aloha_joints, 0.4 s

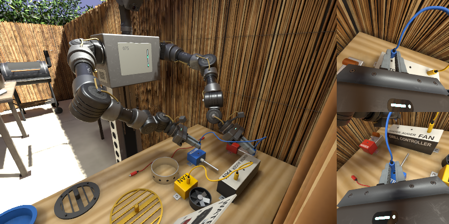R joints 69 19 -118 97 14 -44 -95, 581 16 922, 69 52 -50, 60 -80 0, 13. L joints 82 4 -127 60 -27 -45 -29, 784 123 946, 86 11 -50, 12 -99 0, 13. Torso joints 839. Base. Camera 922 -494 1346, -67 63 -39, 69 73 0
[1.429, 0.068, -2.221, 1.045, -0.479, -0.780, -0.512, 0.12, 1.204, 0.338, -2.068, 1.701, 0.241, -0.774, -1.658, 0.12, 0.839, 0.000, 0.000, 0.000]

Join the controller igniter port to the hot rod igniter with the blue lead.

[1.354, 0.048, -2.202, 0.953, -0.409, -0.775, -0.592, 0.00, 1.148, 0.307, -2.099, 1.629, 0.328, -0.746, -1.711, 0.00, 0.841, 0.000, 0.000, 0.000]
